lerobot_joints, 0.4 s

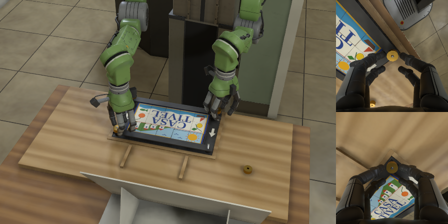R joints -15 -4 49 58 134 129 -78, 504 -81 55, 0 0 -100, -69 -73 0, 32, tips 19 -24 147, 18 24 147, -18 23 147, -18 -23 146. L joints -1 -23 17 121 114 155 81, 327 194 55, 0 0 -100, -82 57 0, 31, tips 19 24 146, 18 -24 147, -18 -23 146, -18 23 146. Torso joints 808. Base. Camera 1394 403 1004, -70 -26 -66, -35 94 1
{"right_j1.pos": -15.4, "right_j2.pos": -4.2, "right_j3.pos": 49.4, "right_j4.pos": 57.8, "right_j5.pos": 133.5, "right_j6.pos": 129.1, "right_j7.pos": -77.8, "right_grip.pos": 25, "right_thumb_x.pos": 18.7, "right_thumb_y.pos": -23.9, "right_thumb_z.pos": 146.9, "right_index_x.pos": 18.4, "right_index_y.pos": 23.9, "right_index_z.pos": 147.0, "right_middle_x.pos": -18.4, "right_middle_y.pos": 23.3, "right_middle_z.pos": 146.6, "right_ring_x.pos": -18.4, "right_ring_y.pos": -23.3, "right_ring_z.pos": 146.4, "left_j1.pos": -0.9, "left_j2.pos": -22.7, "left_j3.pos": 16.8, "left_j4.pos": 121.4, "left_j5.pos": 114.3, "left_j6.pos": 154.5, "left_j7.pos": 80.7, "left_grip.pos": 25, "left_thumb_x.pos": 18.6, "left_thumb_y.pos": 23.8, "left_thumb_z.pos": 146.1, "left_index_x.pos": 18.4, "left_index_y.pos": -23.5, "left_index_z.pos": 146.7, "left_middle_x.pos": -18.4, "left_middle_y.pos": -23.3, "left_middle_z.pos": 146.5, "left_ring_x.pos": -18.4, "left_ring_y.pos": 23.3, "left_ring_z.pos": 146.4, "t1.pos": 807.6, "forward.pos": 0.0, "left.pos": 0.0, "turn_left.pos": 0.0}

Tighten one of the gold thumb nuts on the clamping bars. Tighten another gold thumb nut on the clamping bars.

{"right_j1.pos": -14.4, "right_j2.pos": -7.3, "right_j3.pos": 54.0, "right_j4.pos": 55.3, "right_j5.pos": 134.5, "right_j6.pos": 127.7, "right_j7.pos": -107.1, "right_grip.pos": 25, "right_thumb_x.pos": 18.7, "right_thumb_y.pos": -23.8, "right_thumb_z.pos": 146.9, "right_index_x.pos": 18.4, "right_index_y.pos": 24.6, "right_index_z.pos": 147.0, "right_middle_x.pos": -18.4, "right_middle_y.pos": 23.3, "right_middle_z.pos": 146.5, "right_ring_x.pos": -18.4, "right_ring_y.pos": -23.0, "right_ring_z.pos": 146.5, "left_j1.pos": -0.2, "left_j2.pos": -21.1, "left_j3.pos": 11.4, "left_j4.pos": 125.8, "left_j5.pos": 112.7, "left_j6.pos": 156.3, "left_j7.pos": 107.7, "left_grip.pos": 25, "left_thumb_x.pos": 18.7, "left_thumb_y.pos": 23.9, "left_thumb_z.pos": 146.1, "left_index_x.pos": 18.4, "left_index_y.pos": -23.6, "left_index_z.pos": 146.6, "left_middle_x.pos": -18.4, "left_middle_y.pos": -23.5, "left_middle_z.pos": 146.5, "left_ring_x.pos": -18.4, "left_ring_y.pos": 22.5, "left_ring_z.pos": 146.6, "t1.pos": 807.7, "forward.pos": 0.0, "left.pos": 0.1, "turn_left.pos": 0.0}
